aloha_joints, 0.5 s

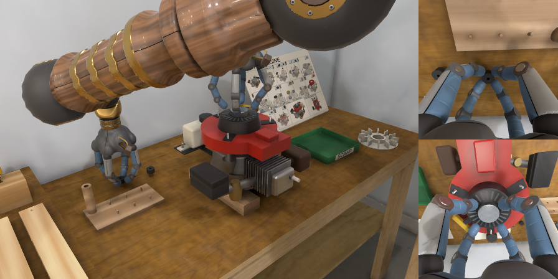R joints 24 101 -107 107 96 -71 30, 616 -7 1013, 0 0 -100, 64 76 0, 65, tips 0 -42 178, 42 0 179, 0 42 179, -42 0 179. L joints 38 70 -99 62 75 -73 -10, 806 322 774, 0 0 -100, -79 61 0, 25, tips 0 23 177, 23 1 178, 0 -22 177, -22 0 177. Torso joints 378. Base. Camera -173 508 1373, 79 -41 -45, -48 -88 -4
[0.662, 1.214, -1.730, 1.074, 1.314, -1.266, -0.171, 0.13, 0.000, 0.023, 0.177, 0.023, 0.001, 0.178, 0.000, -0.022, 0.177, -0.022, 0.000, 0.177, 0.423, 1.757, -1.859, 1.862, 1.668, -1.244, 0.526, 0.33, 0.000, -0.042, 0.178, 0.042, 0.000, 0.179, 0.000, 0.042, 0.179, -0.042, 0.000, 0.179, 0.378, 0.000, 0.000, 0.000]

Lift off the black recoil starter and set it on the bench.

[0.679, 1.233, -1.719, 1.116, 1.316, -1.294, -0.154, 0.18, 0.000, 0.028, 0.178, 0.028, 0.001, 0.178, 0.000, -0.028, 0.178, -0.028, 0.000, 0.178, 0.417, 1.748, -1.881, 1.860, 1.653, -1.225, 0.531, 0.15, 0.000, -0.026, 0.178, 0.026, 0.000, 0.179, 0.000, 0.026, 0.179, -0.028, 0.000, 0.179, 0.376, 0.000, 0.000, 0.000]
